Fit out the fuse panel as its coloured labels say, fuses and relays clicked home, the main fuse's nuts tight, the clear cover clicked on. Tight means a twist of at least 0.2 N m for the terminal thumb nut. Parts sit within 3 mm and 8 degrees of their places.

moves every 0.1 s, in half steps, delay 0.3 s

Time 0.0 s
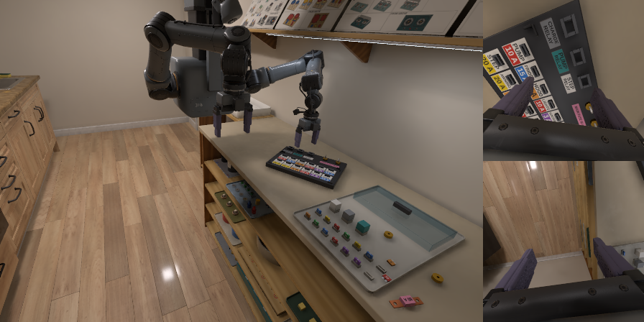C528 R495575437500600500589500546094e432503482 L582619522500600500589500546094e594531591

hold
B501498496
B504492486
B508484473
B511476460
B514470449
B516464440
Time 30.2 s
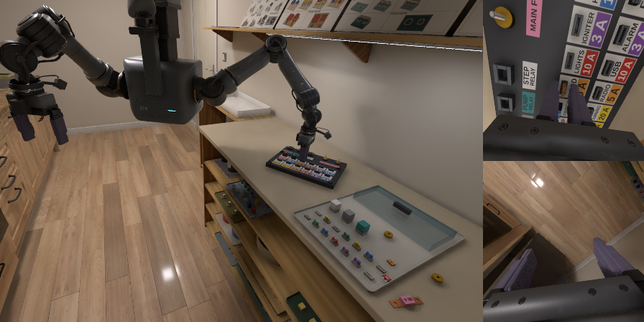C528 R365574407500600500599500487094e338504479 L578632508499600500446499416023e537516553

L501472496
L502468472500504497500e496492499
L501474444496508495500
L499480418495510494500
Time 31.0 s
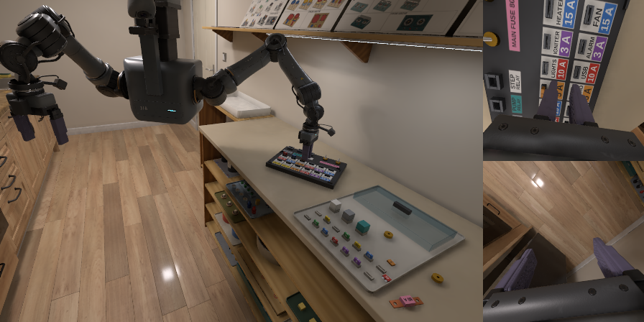C528 R365575407500600500599500487094e338504479 L578624491505600496440500420023e539515548

L500496397491512491500
L501498395493512493500
L499498394493512493500
L499500394491512491500
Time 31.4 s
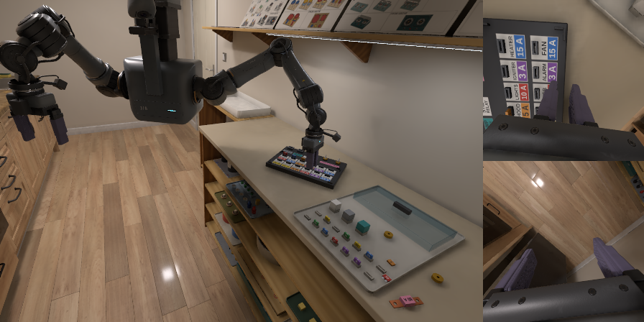C528 R365575407500600500599500487094e338504479 L578623468510599490433499426023e544519536

L501500395491512491500
L501500395491512491500
L498502396491512491500
L499504401493512493500e512554442
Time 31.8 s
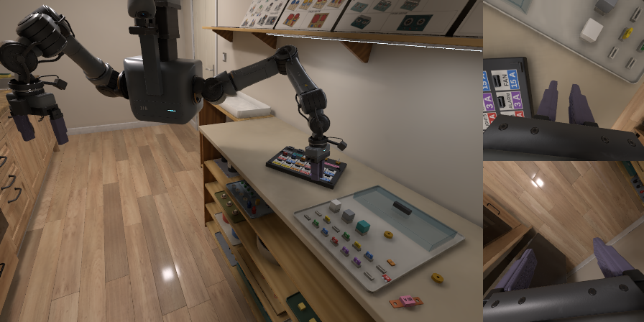C528 R365575407500600500599500487094e338504479 L578623445514598484426500433023e548527523

L499504408492510494500
L500502417492508494500
L501502427492508494500
L499504428493508495500
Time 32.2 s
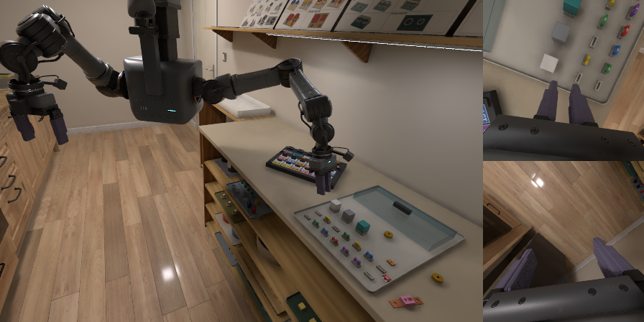C528 R365575407500600500599500487094e338504479 L578623423517596477421500439023e551538509

L501506420493508495500e467470430
L499508408492510494500e459474419
L495512403490512493500e461494421
L496518409489514495500
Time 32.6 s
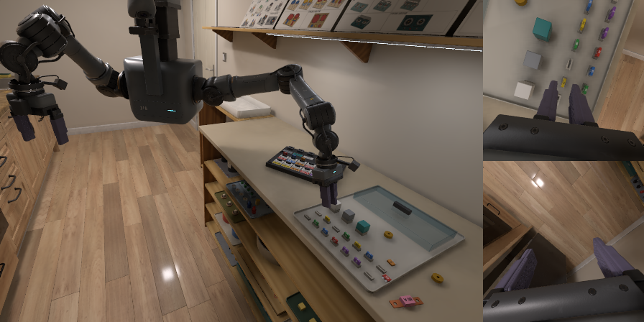C528 R365575407500600500599500487094e339504479 L578624407519594471417500444023e546537496

L497520424489512495500
L498524447491510496500
L499518470492508497500
L501508488
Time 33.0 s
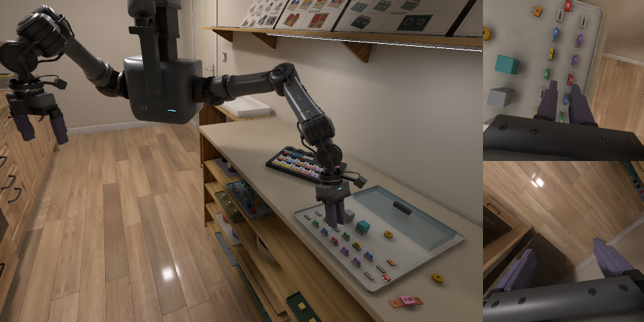C528 R365574407500600500599500487094e338503479 L578628387520591463412500452023e539538480

hold
hold
hold
L500512503
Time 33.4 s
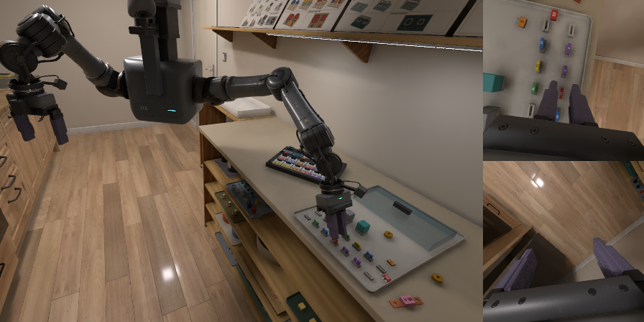C528 R365574407500600500599500487094e338503479 L577630383520589459411500455023e538540478

L500526503
L499528502
L500522500
L500512500
hold
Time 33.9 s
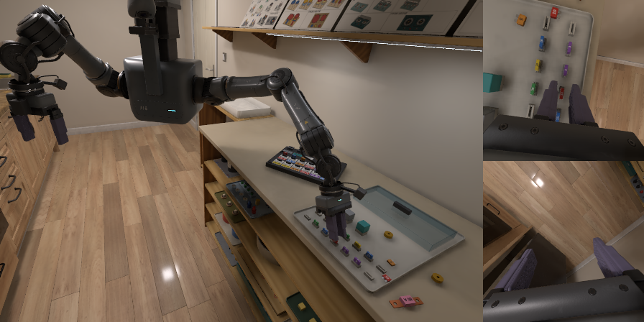C528 R365575407500600500599500487094e338503479 L577634384520589459411500455023e538542477

hold
L502500501500502500478
hold
L500500500
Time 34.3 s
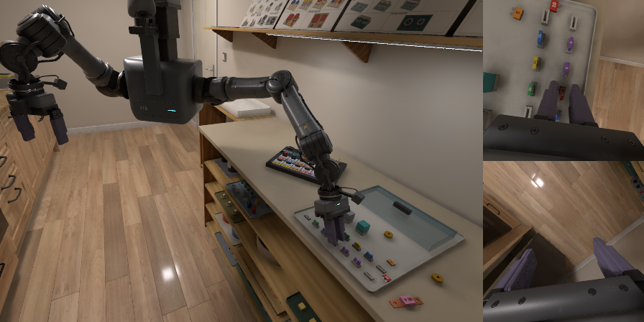C528 R365575407500600500599500487094e338503479 L577636383520589459411500455023e538543477

hold
hold
hold
hold
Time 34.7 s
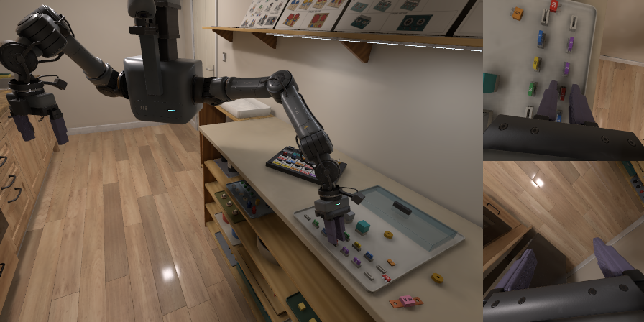C528 R365575407500600500599500487094e338503479 L577636384520589459410500456022e538543477

hold
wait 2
L500486500
L502470504500498500500
L504460525500494500500
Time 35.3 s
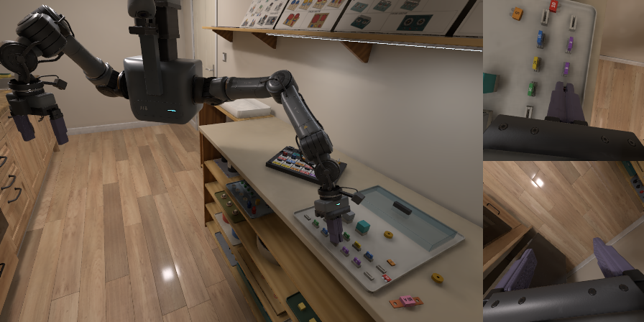C528 R365575407500600500599500487094e338503479 L577636384520589459410500456005e538543477

L507460549500492500500
L508468565501492498500e539494572
L507478569503490500500
L506486571502490501500
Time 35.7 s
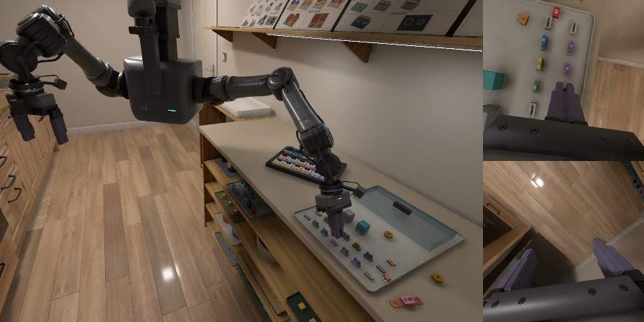C528 R364574407500600500599500487094e338503479 L578629387521589459412500453005e541538484

L506490563500492500500
L504494557500494500500e523516561
L503494551502494501500e511494547
L505494552502494501500e503472541
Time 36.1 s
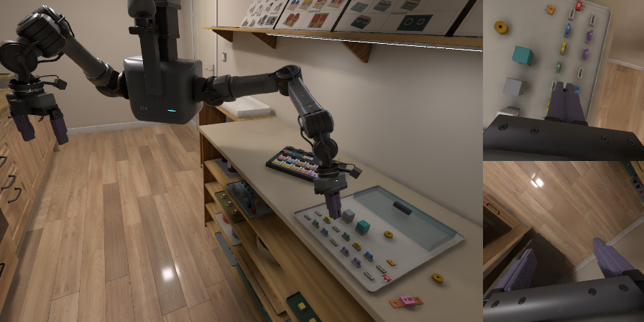C528 R365574407500600500599500487094e338504479 L580625402524589461415500447005e550542501

L507494569501492498500e497452549
L511492589500490500500e490436562
L513494602500488500500
L513496610502486501500
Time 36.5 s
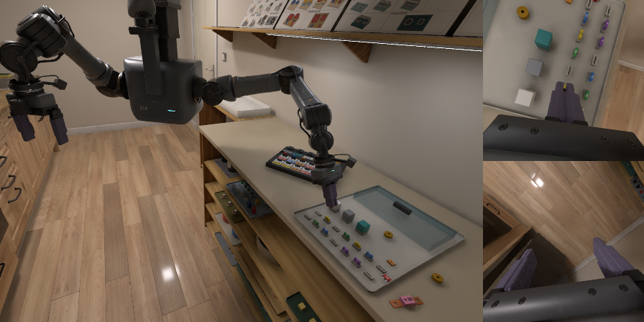C528 R364574407500600500599500487094e338504479 L580623414526589462418500443005e551537512

L512498611502486501500
L512498611500488500500
L512498611500488500500
L510500610502486501500e475474573
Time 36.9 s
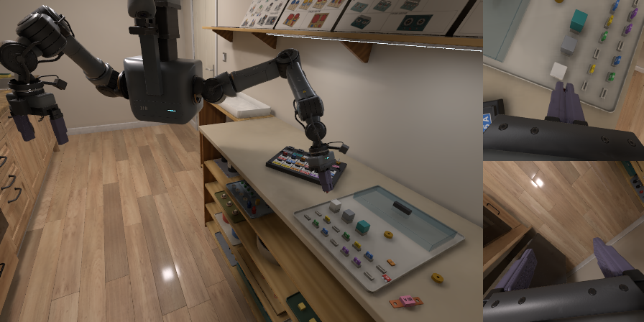C528 R365575407500600500599500487094e338504479 L583622437529589465424500436005e547523527

L511502609502488501500
L511504609500488500500
L511506609500486500500
L510508610500486500500
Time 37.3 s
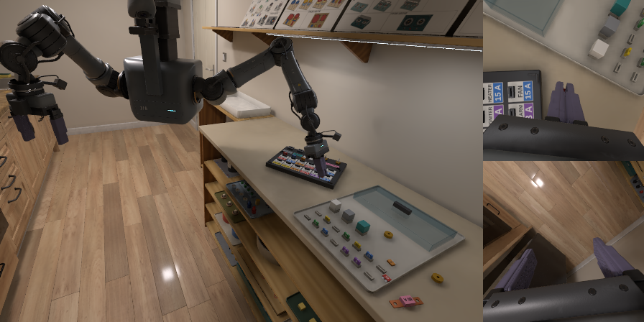C528 R365575407500600500599500487094e338504479 L585622461533589468430500428005e541516543

L510508603502488501500
L510512596502488501500
L507516576500488500500e480490525
L505520555500488500500e490494510
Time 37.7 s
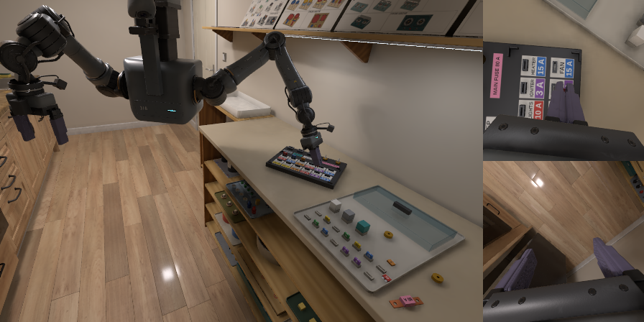C528 R365575407500600500599500487094e338504479 L588623485536589472438500422005e533512556

L505514531500492500500
L504506512
hold
hold
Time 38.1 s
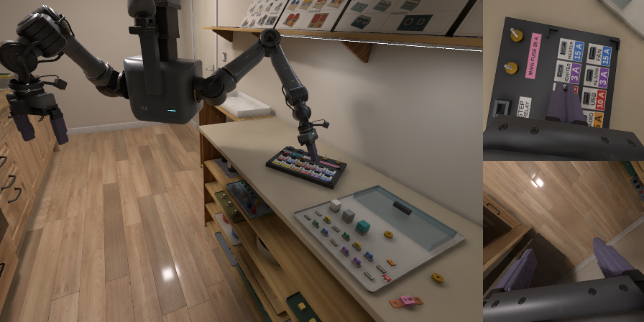C528 R364575407500600500599500487094e338504479 L589627500538589475445500417005e530511560

hold
L498504499
L498508499
L498512499
L500512500
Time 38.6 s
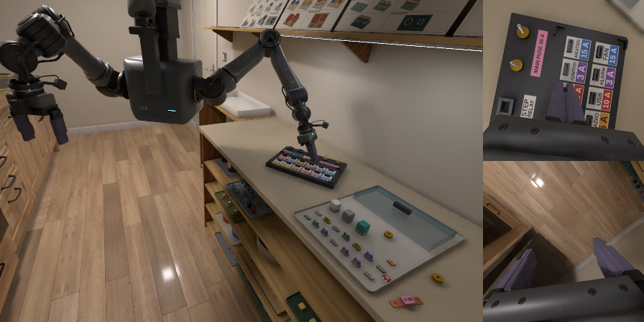C528 R365575407500600500599500487094e338504479 L589627501538589475445500416005e530511560

L500514500
L500516500
L499518502
L499524502
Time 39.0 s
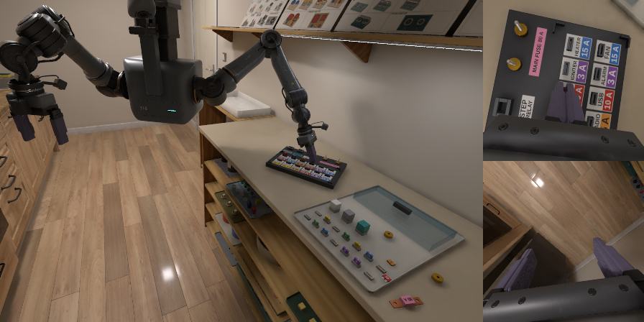C528 R365574407500600500599500487094e338503479 L589629501538589475445500416005e532512559

hold
L500522500
hold
hold
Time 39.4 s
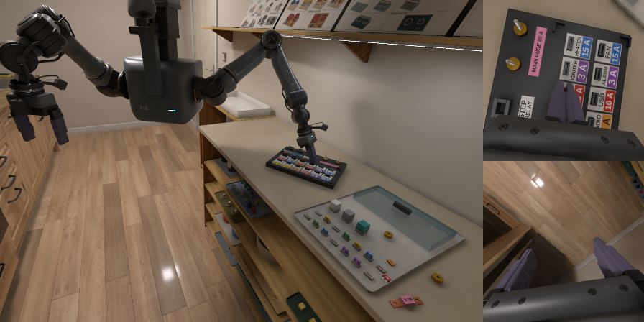C528 R365575407500600500599500487094e338504479 L589630501538589475445500416005e532513559

L500508500
L500502500500500500518
L500500500
hold
hold
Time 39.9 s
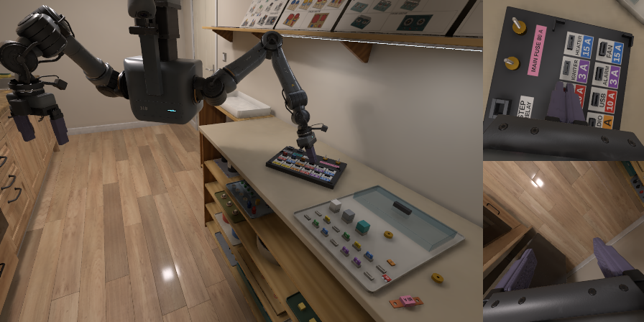C528 R365575407500600500599500487094e338504479 L589631501538589475445500416005e532513559

hold
hold
L500498500
L500486500
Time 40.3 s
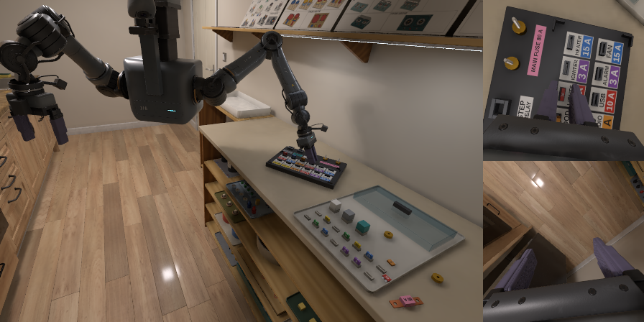C528 R365574407500600500599500487094e338504479 L589631501538589475445500416023e532513559

L501472496
L498468472498504499500
L497472442500508497500
L496480416498510496500
L495486401498512496500
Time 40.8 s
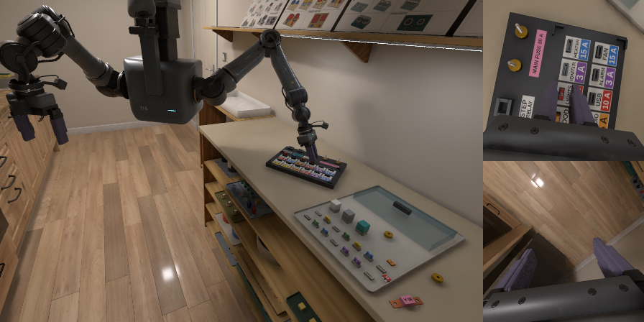C528 R365575407500600500599500487094e338504479 L589626498538589474444500417023e530510559

L495490393496512495500
L496492392495512497500e535524454
L495494393497512498500e535528451
L495496393498512496500e533530447
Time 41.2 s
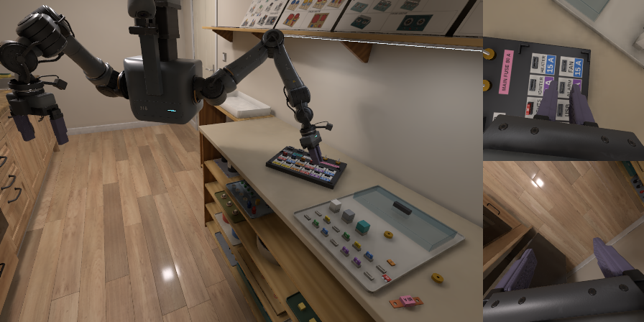C528 R365575407500600500599500487094e338504479 L588622477539587469437500422023e536512549

L493498392496512495500
L493498392495512497500
L495498393495512497500
L495500393496512495500
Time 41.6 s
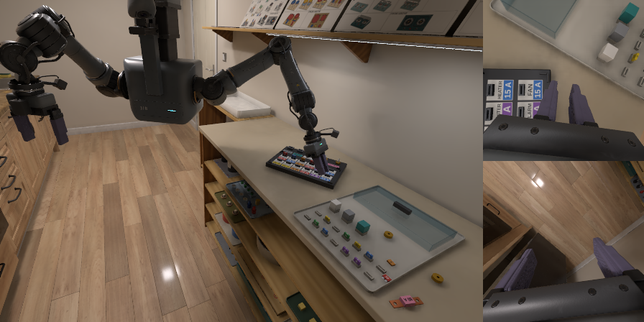C528 R365575407500600500599500487094e339504479 L587621454538585464430500428023e543519538

L493502392496512495500
L493502392495512497500
L493502392495512497500
L494504395495512497500
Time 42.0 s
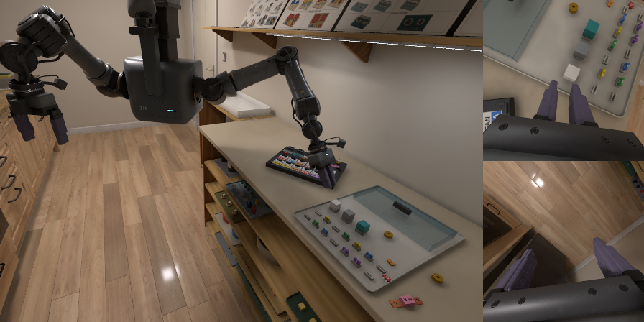C528 R365575407500600500599500487094e339504479 L586621430536583458424500435023e549529525

L493504402495510497500
L494504412495508497500
L498506420495508497500e500648451
L500510421497508498500e483654441
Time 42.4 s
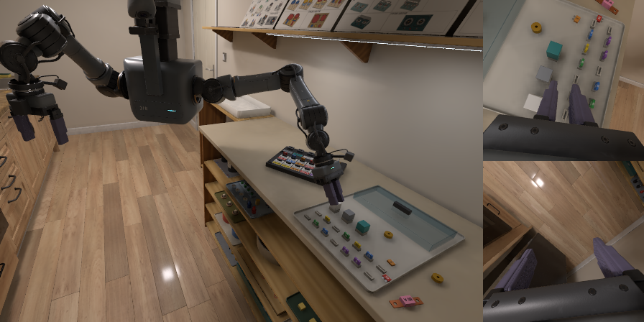C528 R365575407500600500599500487094e338504479 L584622407534581452419500442023e553546512

L495512418497508498500e466620427
L491510413495510497500e460576422
L493516414495512497500
L494518429495512497500
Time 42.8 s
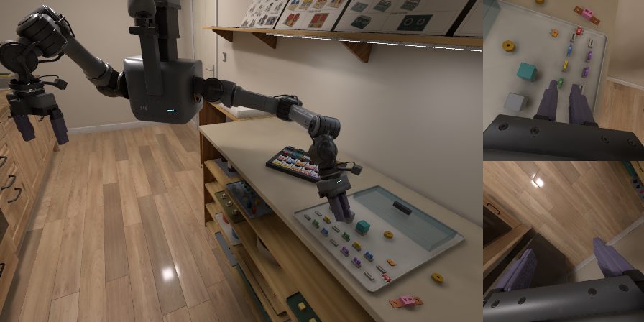C528 R365574407500600500599500487094e338504479 L584624390532579448415499447023e550576499

L498520452495510497500
L503514475
hold
L501496498497500498500
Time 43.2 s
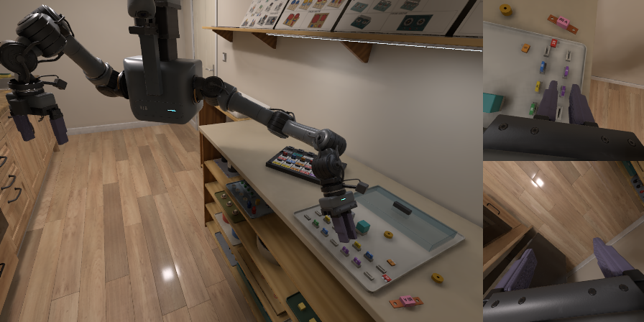C528 R364574407500600500599500487094e338503479 L582629375528578443411499455023e542583486

hold
hold
L503512500
L503526500
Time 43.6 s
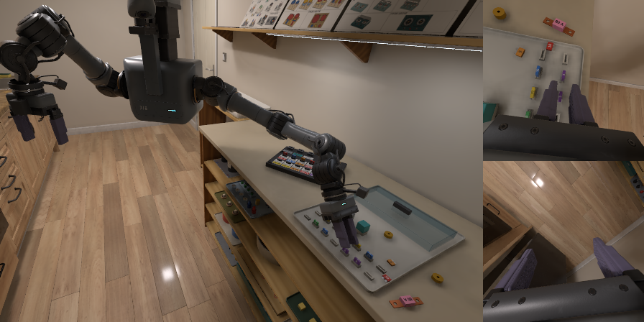C528 R365575407500600500599500487094e338504479 L582630374529576442411500455023e542583486

L500530500
L500522500
L500512500
hold
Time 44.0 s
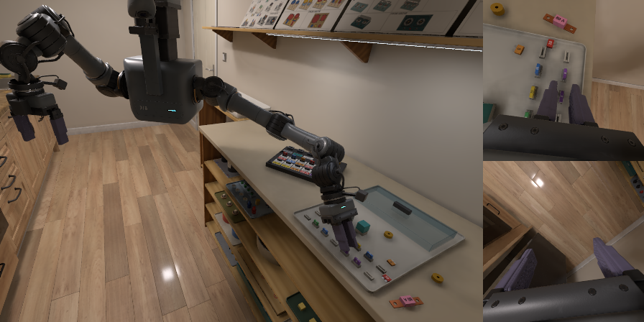C528 R364575407500600500599500487094e338504479 L582634374529576442411500455023e542585486

hold
L500500500500500500478
hold
hold
hold
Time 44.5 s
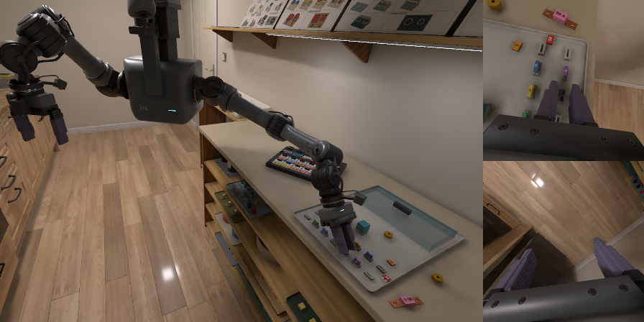C528 R365575407500600500599500487094e338504479 L582636374529576442411500455023e542585486

hold
hold
hold
hold
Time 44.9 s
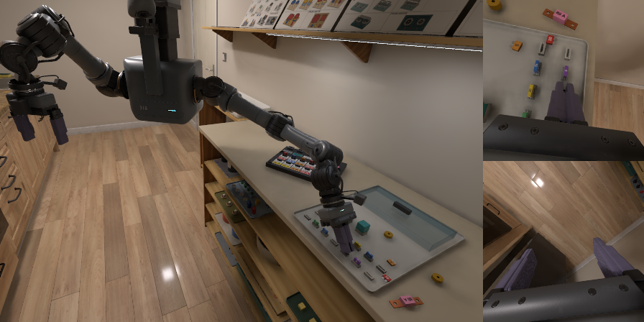C528 R365575407500600500599500487094e338504479 L582636374529576442411500455005e542585486

L500486500
L500470503
L504460522502496501500
L508460547502492501500
L514468574500490500500
L517474590500488500500e552416593
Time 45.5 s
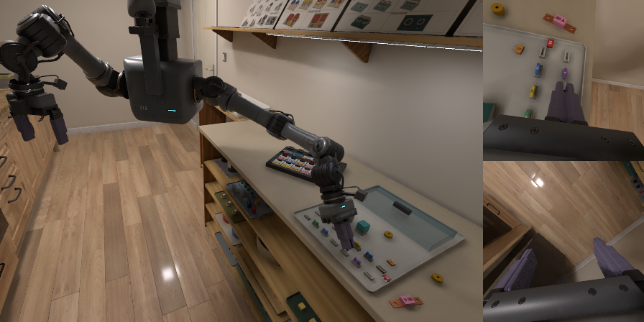C528 R364574407500600500599500487094e338504479 L583630376529577443411500454005e543583488

L513480593500490500500
L512486587500490500500
L507490586502492501500e498338550
L509492597500490503500e487368550
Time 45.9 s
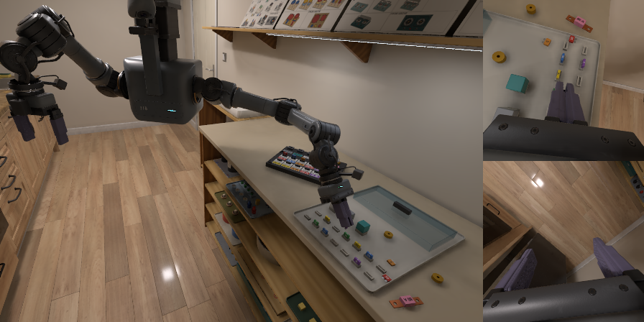C528 R365575407500600500599500487094e338504479 L586624394535576445415500447005e553565506

L515492604500488503500
L515496606502488501500
L515496604500488500500
L516496602500488500500
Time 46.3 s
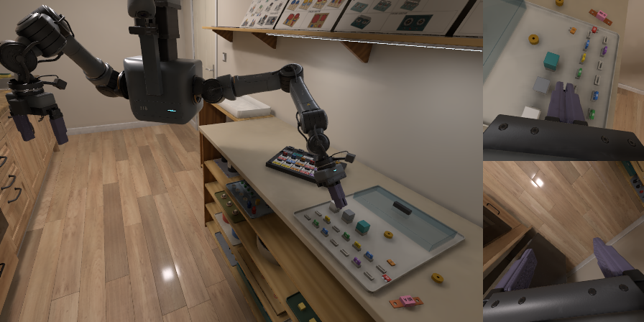C528 R364575407500600500599500487094e338504479 L588622414539576448420500440005e551535517

L516498602500488500500
L514498601500488500500
L514500601502488501500
L516502602502488501500
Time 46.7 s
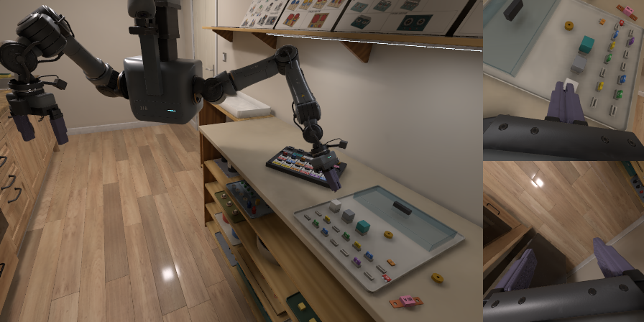C528 R365575407500600500599500487094e338504479 L591621437543576452426500433005e546522529

L515502604500488500500
L513504602500488500500
L514506601500490500500
L514506601500490500500
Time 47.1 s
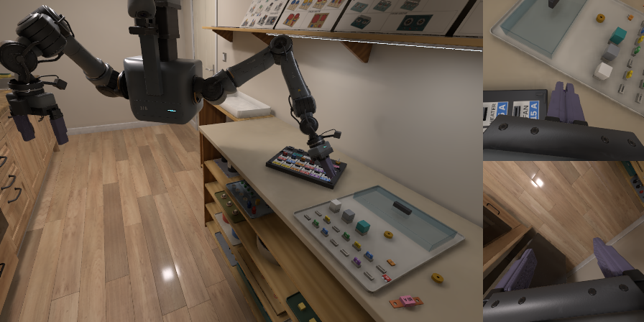C528 R365575407500600500599500487094e338504479 L595621460548576456433500426005e540514540

L512510597500488500500
L512514590500488500500
L511516571500488500500
L508518550500490500500
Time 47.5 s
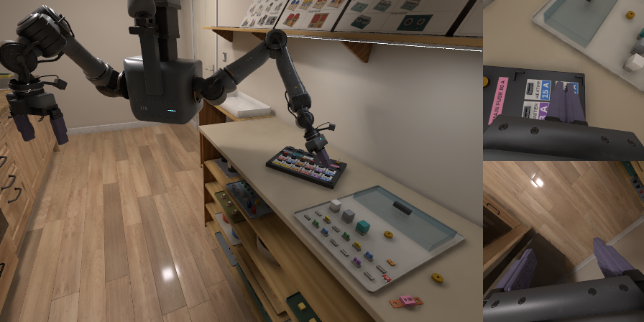C528 R365575407500600500599500487094e338504479 L597623482551576461439500421005e535510549

L504514530503492500500
L502506511
L502502501500500500500
hold
